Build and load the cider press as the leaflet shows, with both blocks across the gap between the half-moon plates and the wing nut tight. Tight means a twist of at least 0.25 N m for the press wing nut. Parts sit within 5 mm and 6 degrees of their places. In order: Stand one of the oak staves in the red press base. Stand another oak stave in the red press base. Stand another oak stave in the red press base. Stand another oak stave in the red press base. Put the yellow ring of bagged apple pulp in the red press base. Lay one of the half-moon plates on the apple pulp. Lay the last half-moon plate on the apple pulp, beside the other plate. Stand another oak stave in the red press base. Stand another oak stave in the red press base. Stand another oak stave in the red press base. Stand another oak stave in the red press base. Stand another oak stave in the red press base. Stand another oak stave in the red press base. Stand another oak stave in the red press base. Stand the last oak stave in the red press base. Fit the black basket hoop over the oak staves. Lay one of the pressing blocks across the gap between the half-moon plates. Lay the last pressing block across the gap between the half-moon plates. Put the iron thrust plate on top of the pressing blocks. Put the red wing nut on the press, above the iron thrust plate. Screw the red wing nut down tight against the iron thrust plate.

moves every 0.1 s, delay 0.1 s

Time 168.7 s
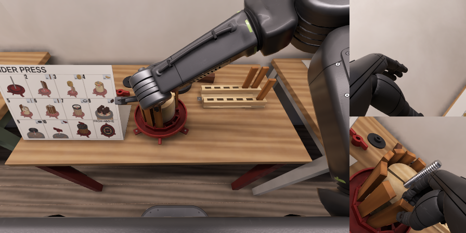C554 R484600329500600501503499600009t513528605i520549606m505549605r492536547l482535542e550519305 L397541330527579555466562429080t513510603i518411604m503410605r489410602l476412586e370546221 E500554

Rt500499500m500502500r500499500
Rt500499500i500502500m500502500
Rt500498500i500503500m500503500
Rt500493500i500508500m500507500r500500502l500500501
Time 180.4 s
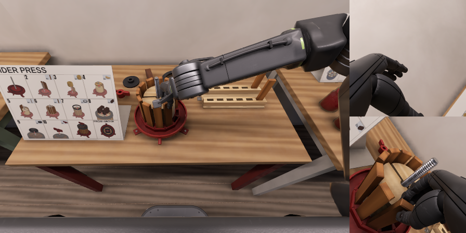C554 R492600332497600501459498591007t513528605i520547606m506550605r492536547l482535543e575530305 L397542330527579555466562429080t513510603i518411604m503410605r489410602l476412586e370546221 E500554

R501505498t503514495i498492497
hold
hold
hold
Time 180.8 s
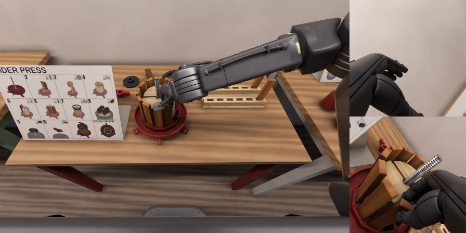C554 R492601332498600502459497591007t513529605i520547606m506550605r492536547l482535543e575531305 L397542330527579555466562429080t513510603i518411604m503410605r489410602l476412586e370546221 E500554

Rt503513496i498492498
Rt501506498i499496499m500498499
Rt499500500i500500499m500501500
Rt500499500i500501499
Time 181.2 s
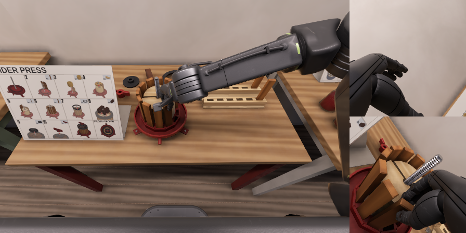C554 R492602332497600502459497591008t513528605i520548606m506550605r492536547l482535543e575531305 L397542330527579555466562429080t513510603i518411604m503410605r489410602l476412586e370546221 E500554

Rt500499500i500502500m500502500
Rt500498500i500502500m500502500
Rt500497500i500503500m500503500
Rt500492500i500510500m500509500r500498502l500499501
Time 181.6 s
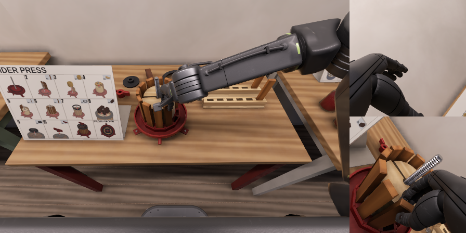C554 R492601332497600502459497591013t512526605i520550606m506552605r492536547l482535543e575531305 L397542330527579555466562429080t513510603i518411604m503410605r489410602l476412586e370546221 E500554

Rt500494500m500507500r500498505l500498504
R501499499r500499504l500499503
Rr500501504
Rr500500504l500500501
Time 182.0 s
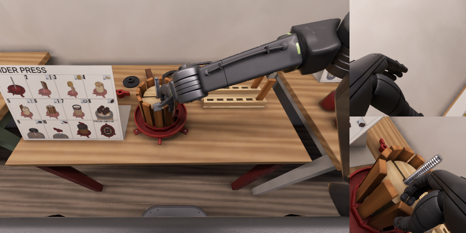C554 R492601332498600502459497591028t512519605i520560606m506560605r492534551l482533546e575531305 L397542330527579555466562429080t513510603i518411604m503410605r489410602l476412586e370546221 E500554

Rl500500501
Rr500499502l500500501
Rr500500501l500500501
Rl501499503
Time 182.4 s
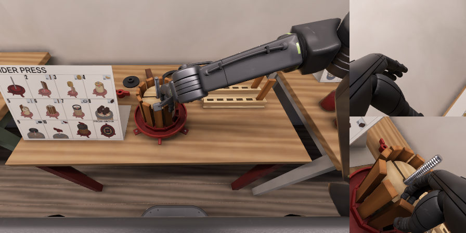C554 R492601332497600502459497591028t512519605i521560606m506560605r492534555l481534547e575531305 L397542330527579555466562429080t513510603i518411604m503410605r489410602l476412586e370546221 E500554

hold
R501493499
R501484499i499499499m500499500e500488496
R505478501e506483493
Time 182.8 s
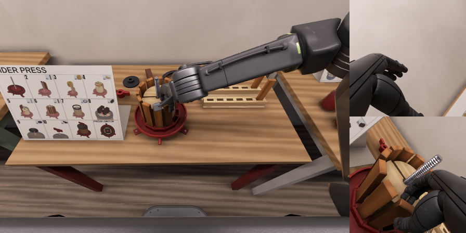C554 R492600332498600502459497591028t512519605i520560606m506560605r492534555l482532550e575530305 L397542330527579555466562429080t513510603i518411604m503410605r489410602l476412586e370546221 E500554

R512478503
R528481509500502500500
R546484516500504500500
R564487522499507500500e549498474
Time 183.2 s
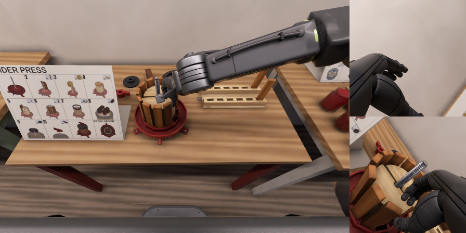C554 R500593335497600502460497592027t512519605i520559605m506559605r492534555l482532550e582526301 L397542330527579555466562429080t513510603i518411604m503410605r489410602l476412586e370546221 E500554

R576489526499508500500e554500467
R582491528499510499500e554504464
R585494529500510499500e549508463
R586497529500511499500e543510464
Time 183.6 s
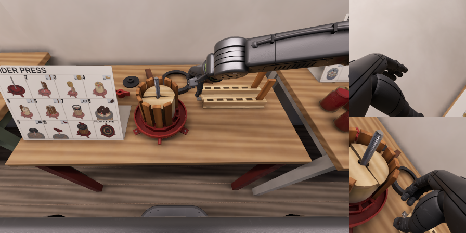C554 R525590344498600501470498595027t512519605i520559605m506559605r492534555l482532550e599527289 L397542330527579555466562429080t513510603i518411604m503410605r489410602l476412586e370546221 E500554

R586500530500511499500
R587503529500511499500
R587505529500511499500
R587508529500511499500e520515478
